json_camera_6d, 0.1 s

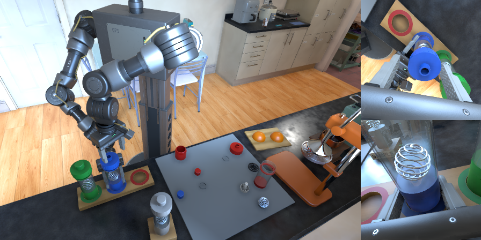R -277 270 888, 38 83 -41, -91 24 -35, 56. L -244 120 759, -5 76 65, -60 49 -63, 69. Base. Camera 835, 5 -76 -65
{"right": {"position": [-0.277, 0.270, 0.888], "rotation": [0.194, -0.504, -0.842, -0.905, 0.238, -0.351], "gripper": 0.056}, "left": {"position": [-0.244, 0.120, 0.759], "rotation": [0.799, 0.421, -0.429, -0.599, 0.494, -0.630], "gripper": 0.069}, "base": [0.000, 0.000, 0.000]}

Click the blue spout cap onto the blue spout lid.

{"right": {"position": [-0.277, 0.270, 0.888], "rotation": [0.195, -0.503, -0.842, -0.906, 0.237, -0.352], "gripper": 0.046}, "left": {"position": [-0.201, 0.136, 0.765], "rotation": [0.857, 0.367, -0.361, -0.512, 0.535, -0.672], "gripper": 0.044}, "base": [0.000, 0.000, 0.000]}
